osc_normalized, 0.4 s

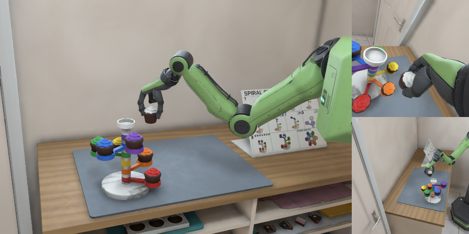R 629 -281 257, 1 0 -100, 92 -40 1, 45, tips 16 15 125, 23 74 126, 6 75 125, -10 42 59. Base. Camera 390 887 671, 12 -93 -34, -99 -14 5

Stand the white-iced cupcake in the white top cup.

[0.241, 0.379, 0.295, -0.011, -0.006, 0.341, 0.37, 0.000, 0.000, 0.000, 0.000, 0.000, 0.000, 0.000, 0.000, 0.000, 0.000, 0.000, 0.000, 0.000, 0.000, 0.000]
